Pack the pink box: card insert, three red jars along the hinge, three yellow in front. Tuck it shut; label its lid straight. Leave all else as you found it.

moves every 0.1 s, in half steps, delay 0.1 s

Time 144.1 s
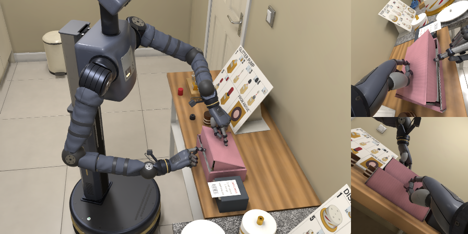C538 R535783531576558527555419519000t533578595i528607623m505540564r490537559l478538555e408765517 L558769558502600497434503575000t533422594i528389621m505460564r490462559l478463554e534726658

R477490479i500502499 L489518498500500498500i502500500e498504502
R467482464500502500500i500503499 L481522496497500497500i502501500
R471476451500506500500 L468524495495502495500
R479474441500510500500e476484485 L456528494495502495500
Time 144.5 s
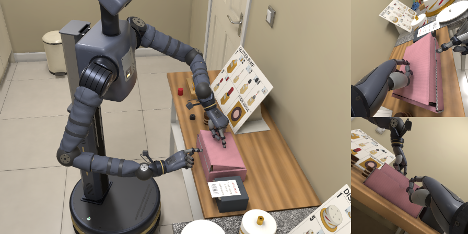C538 R530781526577558526555419519000t533578595i528610622m505540564r490537559l478538555e404763516 L556772557504600495433507574000t533422594i529387621m505460564r490462559l478463554e533728659

R488474439500514500500i500499500e483488489 L451528493497500497500
R497476439500518500500e490492492 L451522493498500498500i501504501
R502480444500518500500e494494493 L454516494i501505502
R504484452500516500500e499496494 L462512494i501506502
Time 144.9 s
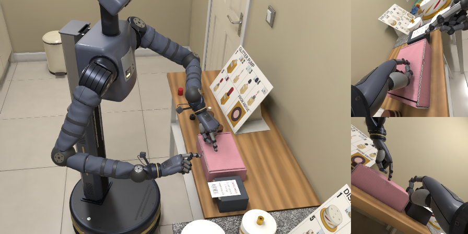C538 R528775513579559518557419513000t533578595i528609622m505540564r490537559l478538555e400760513 L546777556507599491434512574000t533422594i530388620m505460564r490462559l478463554e530733660

R504492472 L479504497i500506502
L492504500
L498504500i500506502
hold
Li499506502
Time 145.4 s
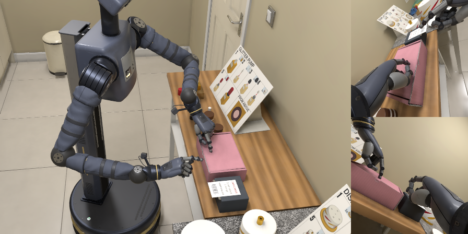C538 R529774508580559514558419510000t533578595i528609622m505540564r490537559l478538555e400760512 L543777555507599491434512574000t533422594i530389621m505460564r490462559l478463554e529735659

Rt500492509m500499505
Rt496470525i498499502m500501526r500501501
Rt490433530i496497502m500530554r500501503l501500501
Rt486428519i496496502m500554552r500502506l501500502 Li499506502
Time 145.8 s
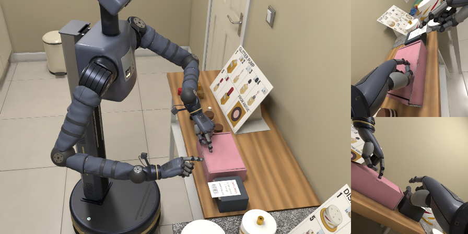C538 R529774508580559514558419510000t531560613i527610623m506538582r490538559l478538555e400760512 L543777555507599491434512574000t533422594i529390621m505460564r490462559l478463554e529735659

Rt486441503m501562530l501501504
Rt491469496
Rm501518500
Rr500501501
